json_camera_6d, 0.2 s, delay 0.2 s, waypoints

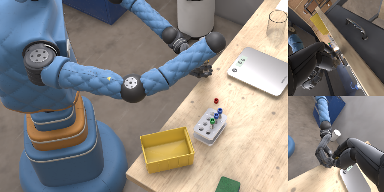R 223 -132 1753, 7 62 78, 0 -79 62, 4, tips 16 36 123, 24 53 123, 6 61 123, -14 43 56. L 247 -102 1809, 92 26 -29, 38 -74 55, 0, tips 25 -48 120, 25 -61 123, 6 -31 88, -14 -63 122. Camera 1409, -7 -62 -78
{"right": {"position": [0.223, -0.132, 1.753], "rotation": [-0.997, 0.048, 0.054, -0.005, -0.786, 0.619], "gripper": 0.004, "thumb": [0.016, 0.036, 0.123], "index": [0.024, 0.053, 0.123], "middle": [0.006, 0.061, 0.123], "ring": [-0.014, 0.043, 0.056]}, "left": {"position": [0.247, -0.102, 1.809], "rotation": [0.068, 0.620, 0.782, 0.381, -0.741, 0.554], "gripper": 0.000, "thumb": [0.025, -0.048, 0.120], "index": [0.025, -0.061, 0.123], "middle": [0.006, -0.031, 0.088], "ring": [-0.014, -0.063, 0.122]}}

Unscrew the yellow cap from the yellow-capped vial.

{"right": {"position": [0.234, -0.117, 1.758], "rotation": [-0.997, 0.057, 0.049, -0.015, -0.784, 0.620], "gripper": 0.000, "thumb": [0.019, 0.062, 0.112], "index": [0.024, 0.048, 0.121], "middle": [0.006, 0.038, 0.110], "ring": [-0.013, 0.042, 0.056]}, "left": {"position": [0.258, -0.087, 1.815], "rotation": [0.066, 0.621, 0.781, 0.382, -0.739, 0.555], "gripper": 0.000, "thumb": [0.025, -0.056, 0.117], "index": [0.024, -0.049, 0.118], "middle": [0.006, -0.038, 0.095], "ring": [-0.013, -0.054, 0.119]}}
